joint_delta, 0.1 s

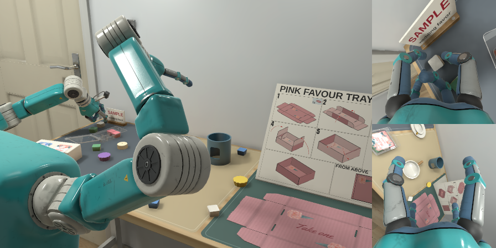R joints 41 121 36 118 -59 87 -68, 337 -305 311, 73 13 -67, 42 -86 28, 126, tips 0 -73 123, 72 0 123, 0 72 123, -72 0 123. L joints 77 57 -40 100 -126 94 -33, 632 276 32, 58 9 -81, 14 -99 0, 43, tips 0 28 123, 28 0 123, 0 -28 123, 17 0 79. Torso joints 200. Base. Camera -323 -848 540, 76 54 -35, 57 -82 -2

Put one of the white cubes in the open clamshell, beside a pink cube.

L487500496504492489504501t500500500i500500500m500499500r500500500
